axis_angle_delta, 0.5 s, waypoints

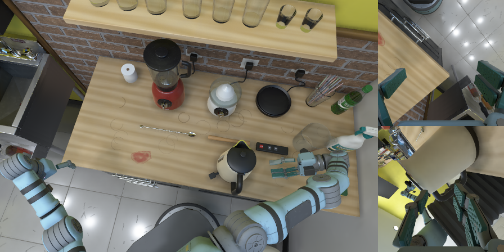R 98 -504 1078, 48 81 -34, -68 9 -73, 49. L 552 212 1122, 0 0 -100, 0 100 0, 120. Camera 177 -128 2026, 27 -19 -94, -57 -82 0

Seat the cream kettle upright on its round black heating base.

right position: -3.9 9.2 -3.1; rotation: 0.87 0.32 -0.38 29.3
left position: 0.0 0.0 0.0
